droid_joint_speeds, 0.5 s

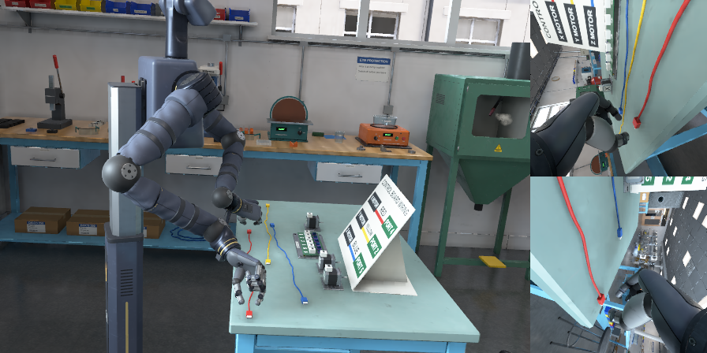R joints -55 26 6 113 -47 -61 47, 144 -521 42, -27 -73 -63, 94 -34 0, 14, tips 15 26 124, 15 67 126, 6 44 74, -10 40 66, -21 39 60. L joints 51 -2 -127 92 11 -115 80, 349 47 43, 26 73 -63, -94 33 0, 14, tips 15 -27 125, 15 -67 125, 6 -44 74, -10 -40 66, -21 -39 60. Torso joints 889. Base. Camera -301 -1654 679, 37 90 -24, 93 -37 6

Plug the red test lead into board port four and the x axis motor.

[0.10, -0.03, -0.06, -0.20, -0.09, 0.08, 0.10, 0.86, 0.000, 0.000, 0.000, 0.000, 0.000, 0.000, 0.000, 0.000, 0.000, 0.000, 0.000, 0.000, 0.000, 0.000, 0.000, -0.22, 0.05, 0.11, -0.19, -0.29, 0.10, -0.14, 0.86, 0.000, 0.000, 0.000, 0.000, 0.000, 0.000, 0.000, 0.000, 0.000, 0.000, 0.000, 0.000, 0.000, 0.000, 0.000, 0.001, 0.000, 0.000, 0.000]
